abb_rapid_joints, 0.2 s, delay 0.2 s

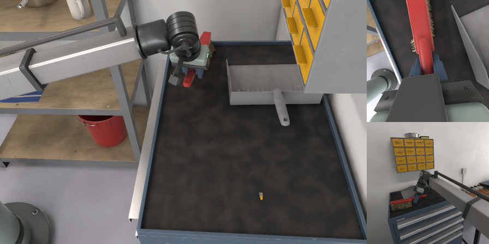R joints -53 102 219 246 24 -93 -69, 567 831 40, -25 36 -90, 82 57 0, 26. Camera 1136 344 644, -54 41 -74, 65 76 -6
MoveAbsJ [-52.8,101.7,219.0,246.2,24.5,-93.0,-68.9], vmax, fine, tool0;
g_MoveTo 26.1;

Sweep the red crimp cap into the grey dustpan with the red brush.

MoveAbsJ [-53.4,101.5,227.3,254.2,22.5,-88.4,-59.4], vmax, fine, tool0;
g_MoveTo 0.0;
